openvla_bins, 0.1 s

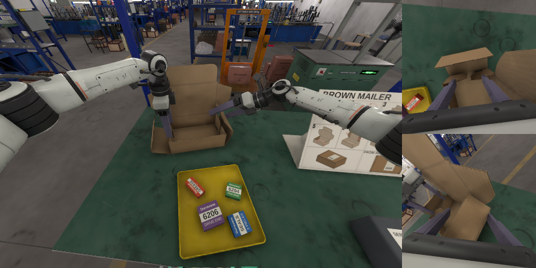R 85 -89 618, -76 23 61, 63 4 78, 112. L -137 -29 584, 1 70 72, -12 -71 69, 79. Base. Head 0 46. Camera 484, 0 -70 -71

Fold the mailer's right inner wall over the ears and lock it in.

128 128 128 128 128 128 222 128 128 128 128 128 128 159 128 128 128 128 128
